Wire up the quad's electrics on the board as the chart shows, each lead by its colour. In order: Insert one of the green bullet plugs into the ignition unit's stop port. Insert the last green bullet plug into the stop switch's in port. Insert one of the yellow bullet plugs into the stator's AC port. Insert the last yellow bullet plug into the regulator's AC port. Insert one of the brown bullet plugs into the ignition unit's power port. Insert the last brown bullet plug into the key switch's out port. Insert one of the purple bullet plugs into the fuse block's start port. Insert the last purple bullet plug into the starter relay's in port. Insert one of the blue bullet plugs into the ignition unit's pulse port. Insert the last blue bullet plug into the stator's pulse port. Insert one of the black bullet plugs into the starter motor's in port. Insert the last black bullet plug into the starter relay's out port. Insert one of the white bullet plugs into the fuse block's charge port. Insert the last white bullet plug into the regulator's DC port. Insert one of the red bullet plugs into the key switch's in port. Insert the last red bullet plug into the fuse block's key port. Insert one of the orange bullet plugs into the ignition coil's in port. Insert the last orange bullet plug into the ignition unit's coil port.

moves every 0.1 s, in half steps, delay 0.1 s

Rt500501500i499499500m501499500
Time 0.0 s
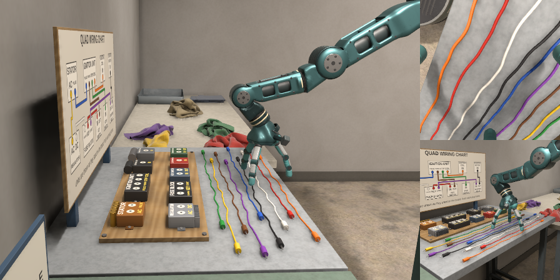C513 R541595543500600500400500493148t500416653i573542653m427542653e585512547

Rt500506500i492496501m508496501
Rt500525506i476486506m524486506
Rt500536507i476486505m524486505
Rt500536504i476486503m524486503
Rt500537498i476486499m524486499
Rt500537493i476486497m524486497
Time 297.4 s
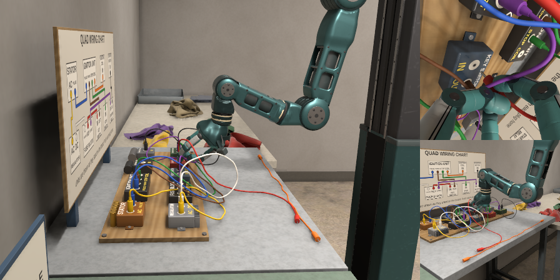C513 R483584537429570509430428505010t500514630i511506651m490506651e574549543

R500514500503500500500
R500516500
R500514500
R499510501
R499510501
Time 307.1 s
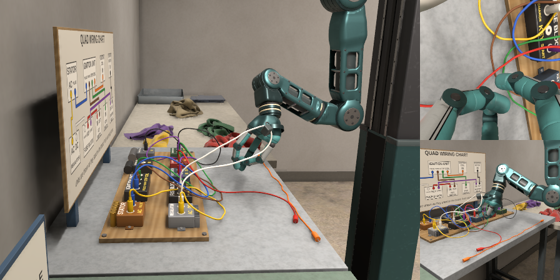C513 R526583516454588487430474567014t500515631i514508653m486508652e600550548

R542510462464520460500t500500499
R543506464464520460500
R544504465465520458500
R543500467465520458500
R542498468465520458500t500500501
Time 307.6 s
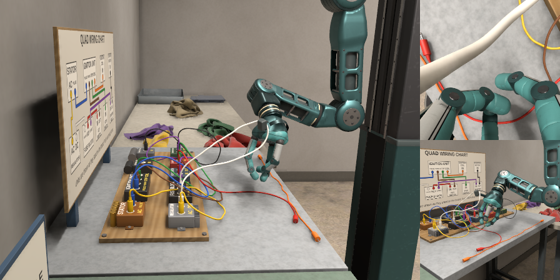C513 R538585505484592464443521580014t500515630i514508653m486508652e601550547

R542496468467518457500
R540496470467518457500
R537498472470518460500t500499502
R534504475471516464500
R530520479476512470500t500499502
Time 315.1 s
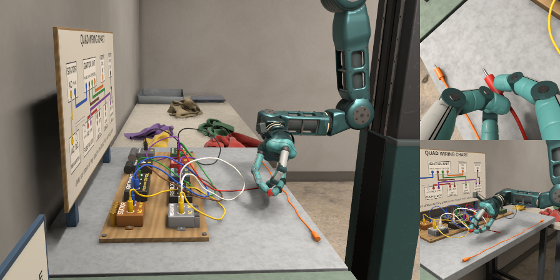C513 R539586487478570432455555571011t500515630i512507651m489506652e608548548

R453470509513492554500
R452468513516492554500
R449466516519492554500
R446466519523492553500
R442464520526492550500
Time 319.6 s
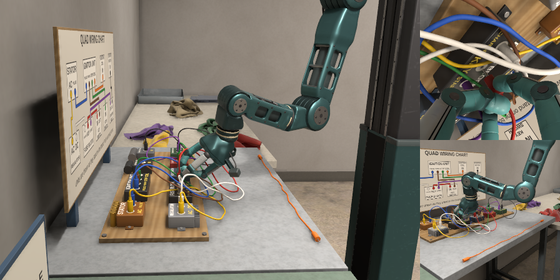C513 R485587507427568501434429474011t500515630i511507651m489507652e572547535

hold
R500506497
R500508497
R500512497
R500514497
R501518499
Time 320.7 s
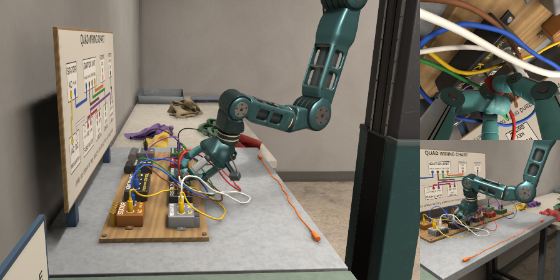C513 R485589507426567501435429474011t500515630i511506650m488507652e572548535

hold
hold
Rt500499503i504502498m495503500
Rt500499502i510506498m492504499
Rt500500499m491505499
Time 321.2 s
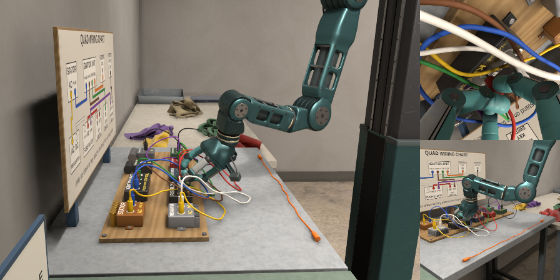C513 R485590507426567501435429474012t500514631i511506649m487508652e572548535

Ri512507499
Rt500501497i507504503m499500501
Ri502501505m502499502
Rt500500499i498499504m503498502
Rt500500501i499499504
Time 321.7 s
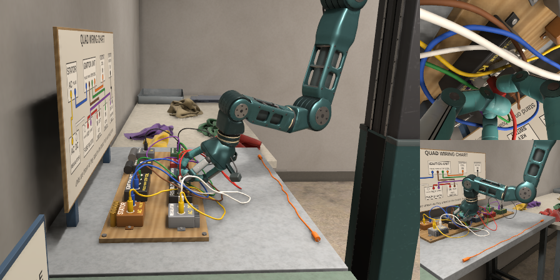C513 R485590508426568501434429474018t500515629i514508647m482510652e572548535

Ri502501504
Ri504502505
Rt500500501i505503505
Ri506503505
Rt500499501i508505505
R494502497499500499500t500499502i509505504
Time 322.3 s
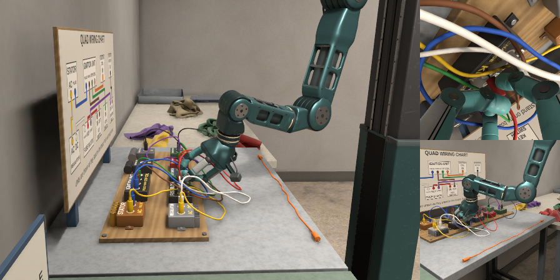C513 R485590507426568501434429474016t500515631i514508653m485509653e572548535

R494492497493500498500i505503501
R493482496487500498500t500500502i501501499
R489476494482500498500t500499502i500500498
R487476496479500498500t500500501
R489480497480500500500t500501497
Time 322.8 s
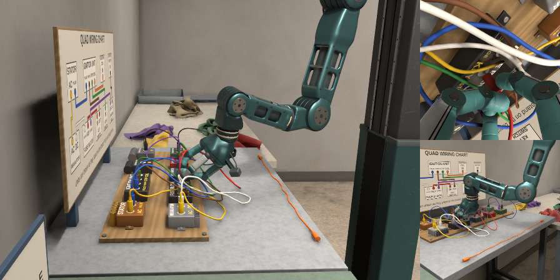C513 R485588507428569497433429478015t500514633i514508653m485509652e572548536

R493488498483502500500
R494492500489502500500i502501501
Rt500500498
Rt500500499
hold
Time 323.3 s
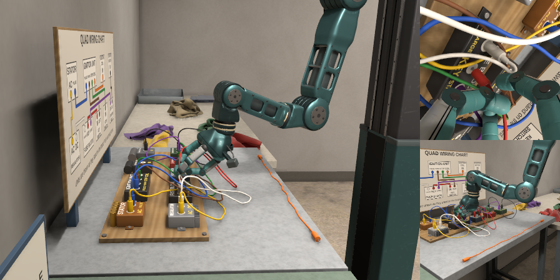C513 R483585507428569488432427488016t500515630i514508652m485509652e572548537

R500500500
R503498500t500500501
R504498501
hold
Rt500500501
hold
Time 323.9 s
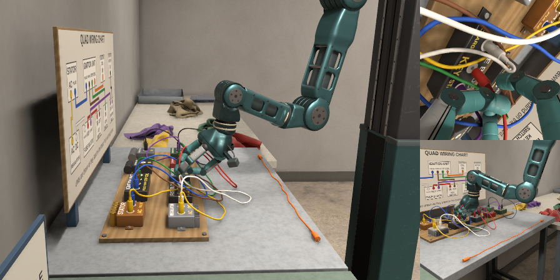C513 R484585507428569488432427488016t500515631i515509652m485509652e572548538

Rt500499502
Rt500499502i491495499m509495499
Rt500499502i483490492m517490492
Rt500500501
Rt500501497i486492490m520489486
R501500499i481489486m520489486
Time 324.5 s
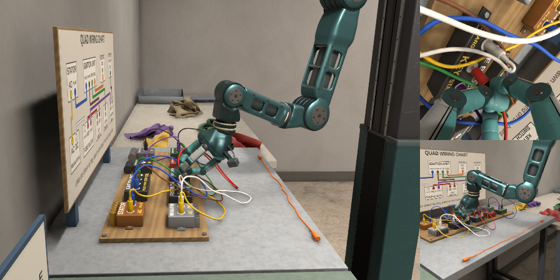C513 R484585507428569488432427488005t500514634i507504651m491505651e572548538

Ri481489486
Rt500501498
hold
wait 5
R503500500
hold
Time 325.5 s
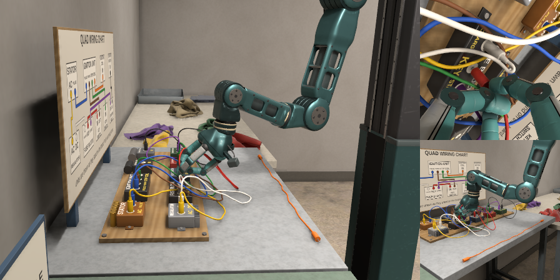C513 R484585507428569488432427488005t500515630i507504650m492505651e572548538

hold
hold
R497504500
R494508500
R494516500
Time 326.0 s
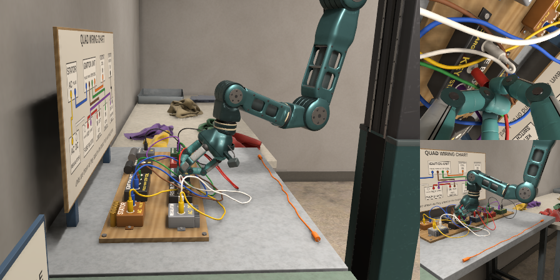C513 R484585506428568488432427488005t500515630i507504650m492505651e572548538

R497522500500500500500
R500528500
R501534501
R503538503
R501540501
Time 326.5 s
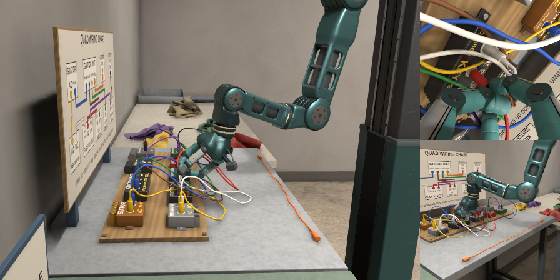C513 R483587506427567487434426489005t500515630i507504649m492505650e572548538

R501536501
R504532501
R504516501
R501500501
R501498501
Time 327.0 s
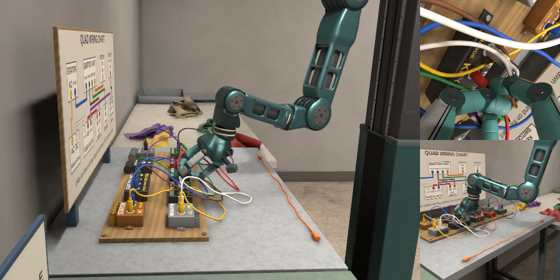C513 R483587506426566487435425489005t500515630i507504649m492505650e573548538

hold
hold
hold
Rt500499504i499499498m503498497
Rt500499503i511506500m490506499
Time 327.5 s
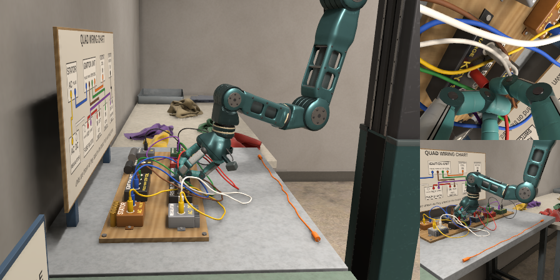C513 R483587506428568487433427489005t500515630i507504650m492505650e572548538

Rt500499500i510506499
Rt500499499i510506499m490506499
Ri507504503m496502502
Ri502501505m501499503
Ri499499504m503498503
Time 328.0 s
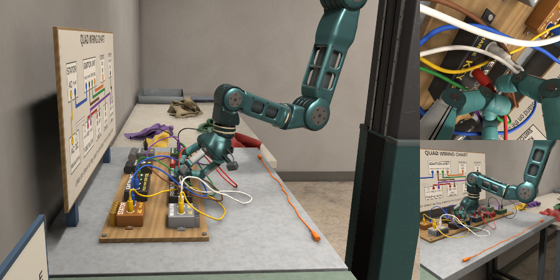C513 R484587507428568488433427489018t500515630i515509648m483510649e572548538

Ri499499503m503498502
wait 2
Rt500500501
hold
R501500499t500499502
R516486502500500503500
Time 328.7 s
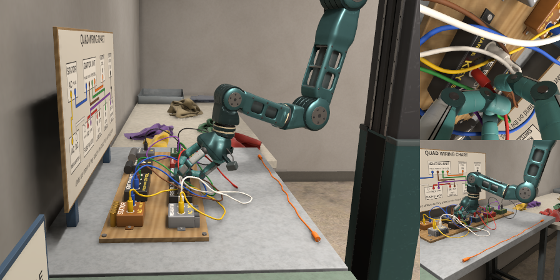C513 R483587507428568488433427489014t500515630i512507652m486508652e572548538

R535468505498500507500t500499502
R558448511498500513500t500499502
R576436518500498517500
R587440535505494517500
R559464532507494510500t500501497
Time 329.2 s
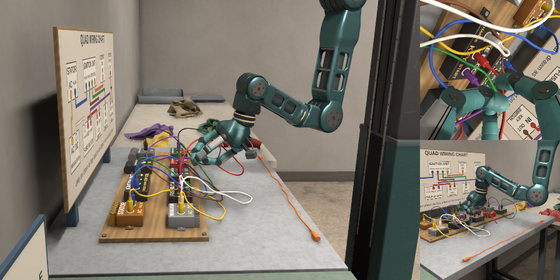C513 R496575509422561486440421488014t500513633i514508653m486508652e583550542

hold
R497502500
R494504497t500500499
hold
hold
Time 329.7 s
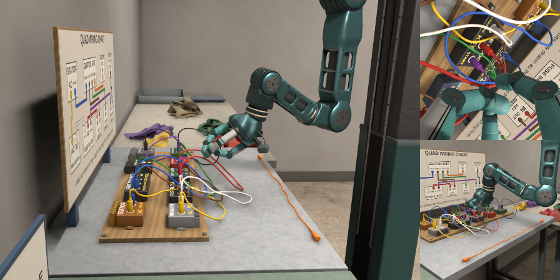C513 R501573512421559486442420485014t500515630i514508653m486508652e591550546

hold
R521490513503498503500
R538486530510494504500t500500501
R549506559524486496500
R548530584537480486500t500500501
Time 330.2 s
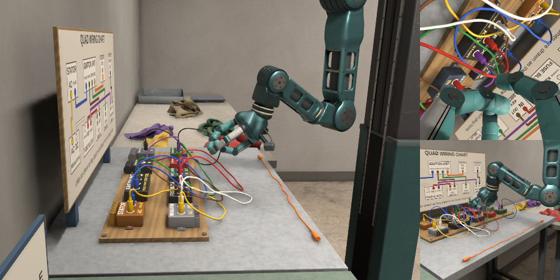C513 R506571517420559487444420479014t500515630i514508653m486508652e595550548

R544544597543476481500t500500501
R538548597543476478500t500500502
R534546592543478475500t500499502
R533540591544480474500t500499502
R533530588543480472500t500500501
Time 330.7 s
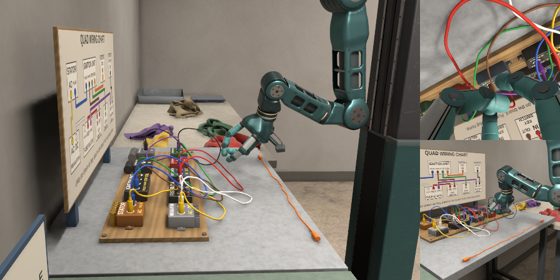C513 R518582541435576496440446441014t500514633i514508653m486508652e605549550

R537524587543480470500t500501497
R537516584542482468500
R536512583540482467500
R534506578540482467500t500500499
R534502575539484465500
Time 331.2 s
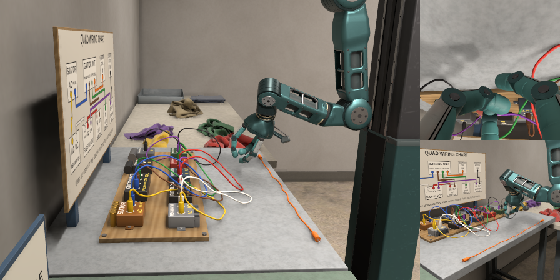C513 R528588564457589516444488418014t500515630i514508653m486508652e607549548

R533500574539484462500
R533500574539486462500
R534498573539486462500
R536496571536484462500t500500501
R536494568535484461500
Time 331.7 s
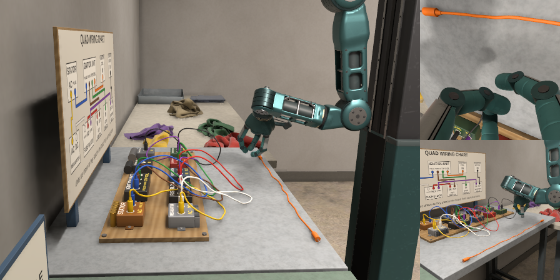C513 R538588584483589542459533415014t500515630i514508653m486508652e606549546

R534494567535486461500t500500501
R533496563535486464500t500500501
R530500557532486467500t500499502
R525514546524488474500
R519526534519488479500t500499502
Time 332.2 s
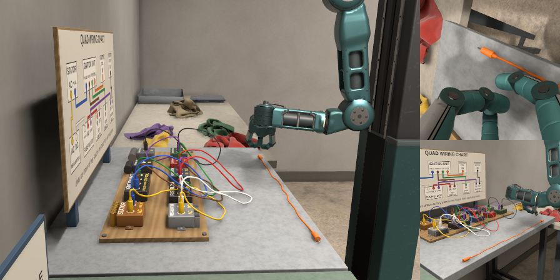C513 R547587601504575565487565425014t500514633i514508653m486508652e608549545

R511522517t500500501
Rt500501497
R500500500501500501500
hold
Rt500500499
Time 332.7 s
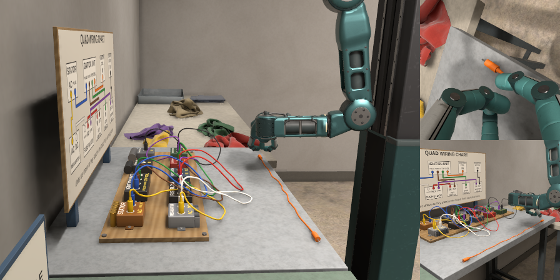C513 R549590604506571570494571429014t500515631i514508653m486508652e609548544

R500502503500498500500
R502512523500494500500
R504526541500490500500
R505536548500488500500
R504538544500488500500t500500501
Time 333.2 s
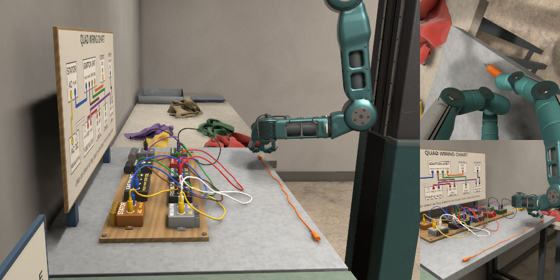C513 R549593610502571571498571429014t500515630i514508653m486508652e609548542

R501534530
R498526516t500500501
R498520507t500500501
R500516503t500499502
hold
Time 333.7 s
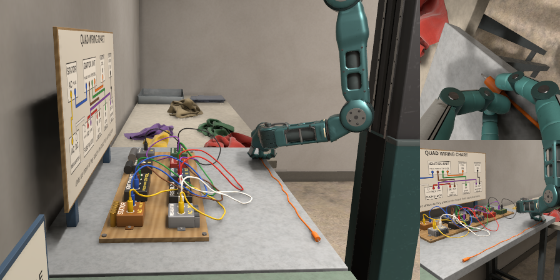C513 R549601616500571571501571429014t500515632i514508653m486508652e607549539

Rt500499502
Rt500500501m500500501
Rt500501497
Ri491495498m510494498
R500504500i481489487m520488487
Rt500500499
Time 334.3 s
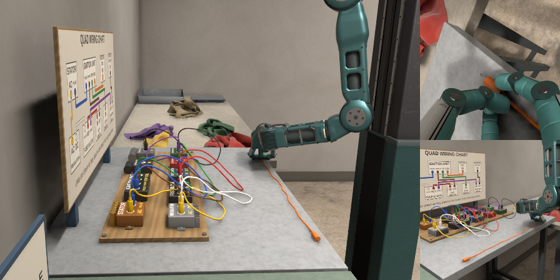C513 R549601616499571571501571429012t500515631i513507653m488507653e607549539

Ri483491488m518491487
Ri483491489m517491489
Rm517491489
Rm517491489
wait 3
R497478491499504499500
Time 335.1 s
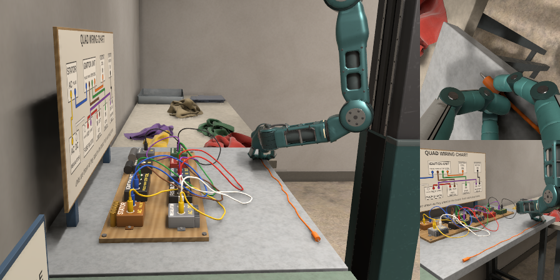C513 R549601616499571571501571429011t500515630i512507651m489506651e607549539

R492452483497508500500
R475430468494512508500
R455428454488514520500
R436440448480512534500
R424456448475508543500
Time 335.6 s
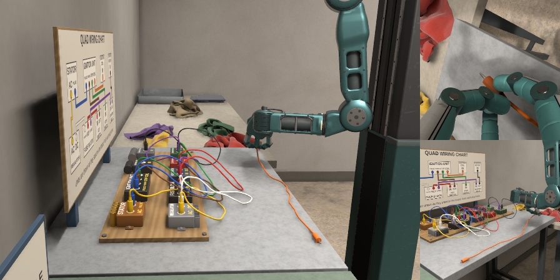C513 R545589609500574567491567426010t500514630i512507651m489506651e606549542

R422464451472506546500
R420464452470506546500
R422460454465508545500
R423458452464508543500
R424454454463508539500
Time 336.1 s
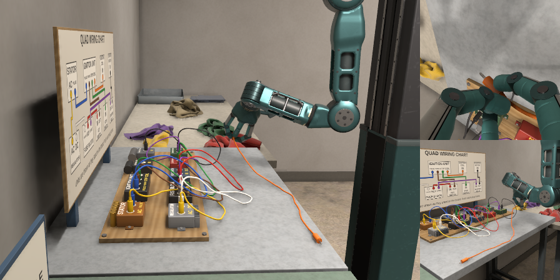C513 R524579596472583548464537414011t500515630i512507651m489506651e598550545

R424452456460508536500
R423452458456508535500
R420454461454508530500
R414460463453508526500
R407466467452510525500
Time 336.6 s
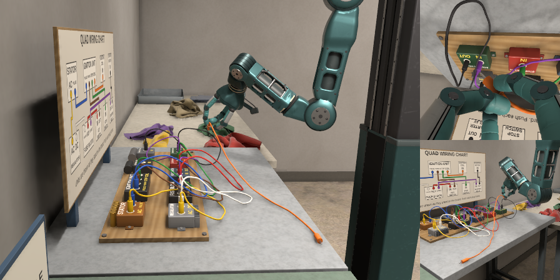C513 R501566582446582517452486413011t500515630i512507651m489506651e582550547

R401478470449510519500
R399486470446508516500
R400492472446508513500
R403496472445508509500
R407500470446508505500
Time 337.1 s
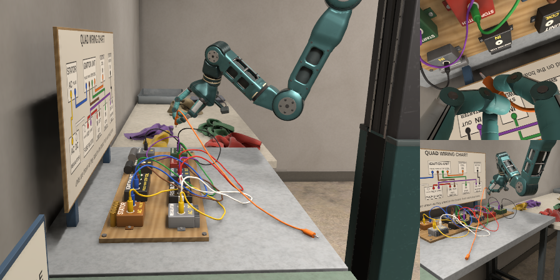C513 R477561574434574488451446432010t500515630i512507651m489506651e560544554

R411508469446508502500
R417534469452508496500
R427560471458508491500
R451582478476506487500
R478588488495502486500
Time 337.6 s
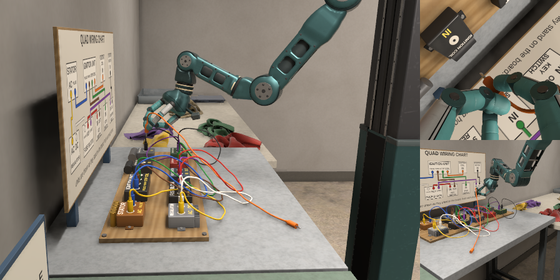C513 R453569565433564461445423469011t500515630i512507651m489506651e544535561

R494578494504500487500
R499558496506500492500
R500532497
hold
hold
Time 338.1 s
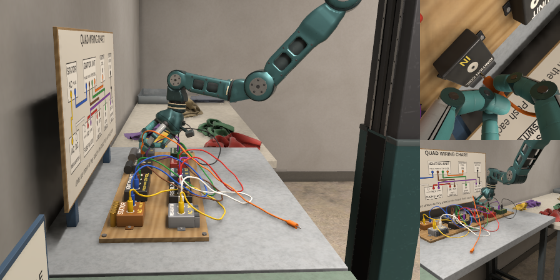C513 R451584564438569462439428468011t500515630i512507651m489506651e539531561

hold
R501508501
R500516503
R500516503
R500512500
R500510500
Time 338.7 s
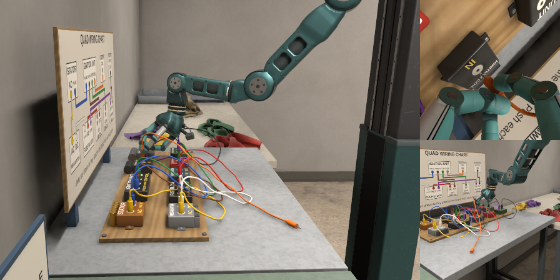C513 R451586564438569462439428467010t500515630i512507651m489506651e539531561

R500508500
R500508500
R500510500
R500512500
R500512500
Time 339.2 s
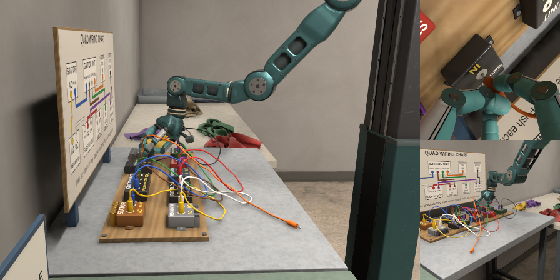C513 R451588564438569462439428467011t500515630i512507651m489506651e539531561

hold
R500506500
hold
hold
Rt500500501i505503500m492505500
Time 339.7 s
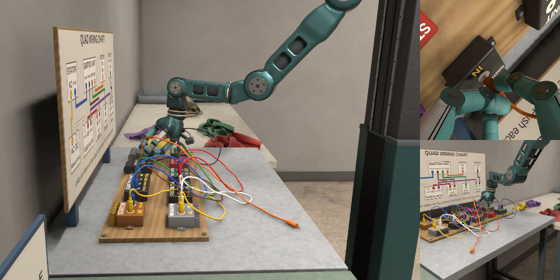C513 R451589564438569462439427467011t500515630i512507651m489506651e539531561

Ri508505500m490506499
Rt500500501i510506499m490506498
Rt500499502i506503500m495503500
Ri499499501m502499501
Rt500499502i495497501m504497502
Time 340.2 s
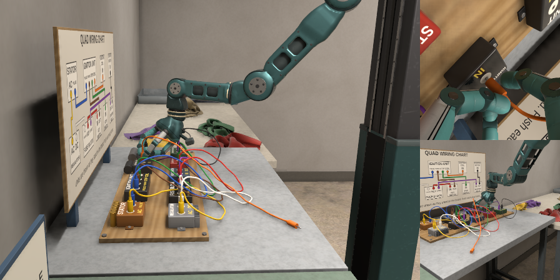C513 R451590564438569462439428467025t500515632i520512650m479512650e539531561

Ri495497501
Rt500501498m503498501
Rt500501497
hold
hold
R499490499501500501500t500500499
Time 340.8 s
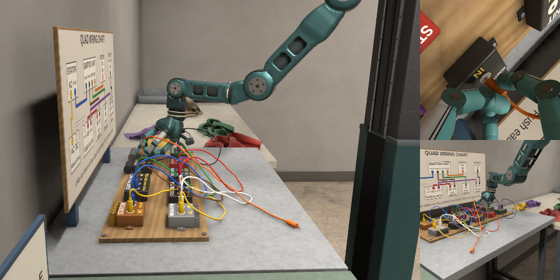C513 R451590564438569462439428467017t500515631i515509652m484509652e539531561

R499480499
R496476496501500501500
R494480494501500501500
R496488496503500503500t500500501
R496494499
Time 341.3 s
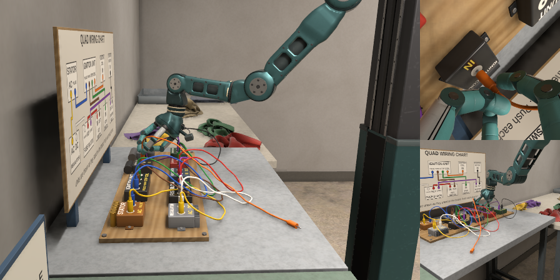C513 R450586564438569463440428466017t500515630i515509652m485509652e539531561

Rt500500501
Rt500500501
Rt500499502i500500501
hold
Rt500499502
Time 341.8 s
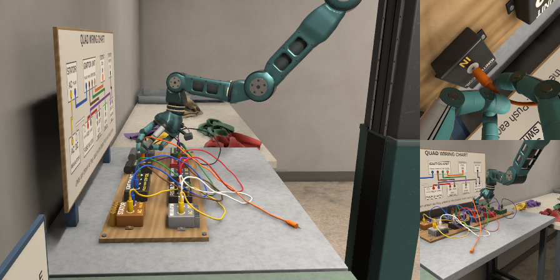C513 R450585563437569464441427466017t500515631i515509652m485509652e539532560

Rt500500501i492495500m510494499
Rt500501498i482490491m517490492
hold
Ri484491489m515491489
Ri480489486m519489486
